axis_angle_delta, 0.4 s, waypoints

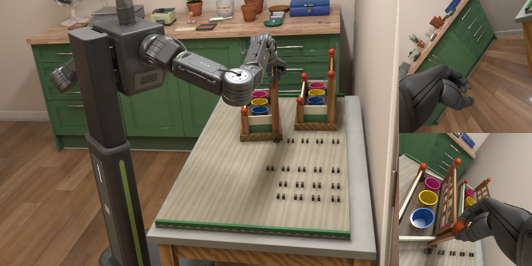R 487 -277 254, 1 0 -100, 93 37 1, 21, tips 12 20 107, 21 53 106, 6 53 107, -8 34 56, -18 33 50. L 240 496 138, -1 3 -100, -90 -43 -1, 16, tips 12 -25 105, 20 -53 106, 5 -54 105, -8 -34 56, -18 -33 50. Base. Camera -662 -1671 910, 45 79 -43, 84 -54 -10

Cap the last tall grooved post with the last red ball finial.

right position: 0.0 -0.1 0.3; rotation: -0.70 0.71 -0.11 0.1; gripper: 0.5; thumb: 0.3 1.6 -0.6; index: -0.2 -0.4 -0.2; middle: -0.1 -0.6 -0.4; ring: 0.0 0.0 0.0; little: 0.0 0.0 -0.1
left position: 0.0 0.0 0.0; rotation: 1.00 0.01 -0.06 0.1; gripper: 1.5; thumb: 0.0 0.0 0.0; index: 0.0 0.0 0.0; middle: -0.1 0.0 0.0; ring: 0.0 0.0 0.0; little: 0.0 0.0 0.0
base: 0.0 0.0 0.0
